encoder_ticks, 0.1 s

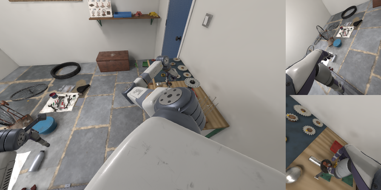R joints 52 20 87 88 -77 -75 42, 190 -745 127, 1 0 -100, -81 -59 -1, 11, tips 15 29 124, 15 66 125, 7 43 74, -10 40 66, -22 39 59. L joints 47 15 -49 91 17 -87 48, 623 50 144, 0 0 -100, -100 0 0, 96, tips 15 12 123, 21 -106 124, 4 -106 125, -13 -107 122, -28 -104 102. Torso joints 773. Base. Head -61 49. Camera 88 -68 662, 32 -58 -75, -88 -48 0
2637,2277,3039,3044,1174,1190,2529,11,15,29,124,15,66,125,7,43,74,-10,40,66,-22,39,59,2583,2216,1486,3088,2244,1058,2592,96,15,12,123,21,-106,124,4,-106,125,-13,-107,122,-28,-104,102,773,0,0,2048,1352,2602

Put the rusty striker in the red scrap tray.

2623,2274,3053,3027,1182,1205,2548,7,15,34,124,15,62,125,6,43,73,-10,40,66,-21,39,59,2583,2216,1486,3088,2244,1058,2592,96,15,12,123,21,-106,124,4,-106,125,-13,-107,122,-28,-104,102,773,0,0,2048,1353,2602
